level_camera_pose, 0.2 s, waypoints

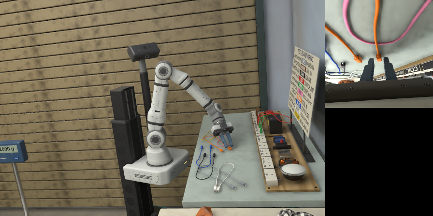R 277 688 1722, 18 71 -68, 97 0 25, 21. Base. Camera 1534, -3 25 97, 99 12 0
R569672680518571432597500525021 B500500500

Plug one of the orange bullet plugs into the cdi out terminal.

R569674680518571432597500525021
